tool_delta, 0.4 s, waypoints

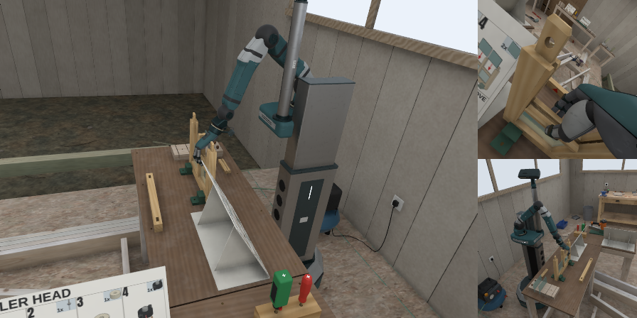R -81 744 1282, 14 99 -3, -93 12 -36, 26, tips 14 30 125, 22 71 127, 4 71 128. Base. Camera 929, 4 49 87, 100 -9 0

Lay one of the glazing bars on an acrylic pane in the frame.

R499498500500500500499t501500500i500501500m500501500 B500500500
